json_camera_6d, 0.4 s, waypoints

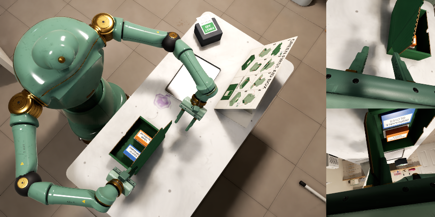R -124 258 1156, 46 -37 81, -79 -58 19, 2. L 88 73 1228, -47 77 44, -79 -59 18, 50. Base. Camera 2093, -1 -30 -95
{"right": {"position": [-0.124, 0.258, 1.156], "rotation": [-0.400, 0.723, 0.563, -0.792, -0.582, 0.185], "gripper": 0.002}, "left": {"position": [0.088, 0.073, 1.228], "rotation": [-0.394, 0.261, -0.881, -0.790, -0.587, 0.179], "gripper": 0.050}, "base": [0.000, 0.000, 0.000]}

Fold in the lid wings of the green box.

{"right": {"position": [-0.125, 0.258, 1.155], "rotation": [-0.399, 0.723, 0.564, -0.793, -0.581, 0.185], "gripper": 0.000}, "left": {"position": [0.074, 0.092, 1.222], "rotation": [-0.392, 0.264, -0.881, -0.795, -0.579, 0.181], "gripper": 0.050}, "base": [0.000, 0.000, 0.000]}
